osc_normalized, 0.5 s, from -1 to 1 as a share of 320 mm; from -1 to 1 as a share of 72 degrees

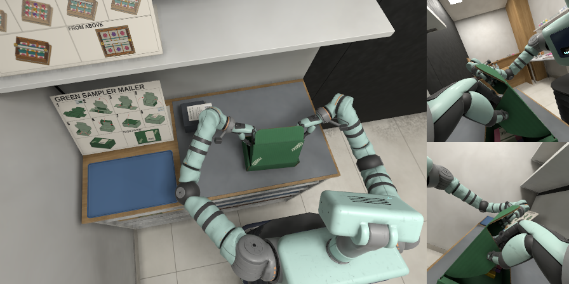R 482 -63 160, -43 42 -80, 18 91 38, 0, tips 13 30 104, 23 41 105, 4 43 104. L 494 119 161, -48 -37 -80, -6 92 -39, 0, tips 11 -29 105, 20 -42 106, 4 -41 105. Base. Camera 164 337 1060, 37 -7 -93, -18 -98 0

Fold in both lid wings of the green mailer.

[0.066, -0.028, -0.087, 0.020, 0.252, -0.092, 1.00, 0.004, -0.002, 0.003, 0.000, -0.005, -0.001, 0.000, -0.004, -0.001, 0.069, 0.016, -0.088, 0.014, 0.253, 0.091, 1.00, 0.004, -0.001, -0.002, 0.000, 0.000, 0.000, -0.001, 0.003, -0.004, 0.000, 0.000, 0.000]
